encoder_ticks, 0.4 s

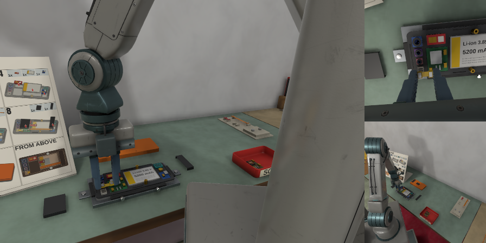R joints -64 28 8 124 -8 30 49, 198 385 44, 1 -1 -100, 48 -88 1, 25. Torso joints 482. Base. Camera -196 232 325, 94 1 -34, 3 -100 5
1319,2363,2133,3456,1955,2384,2607,25,482,0,0,2048

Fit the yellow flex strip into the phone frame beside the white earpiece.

1321,2372,2132,3456,1954,2374,2606,17,482,0,0,2048
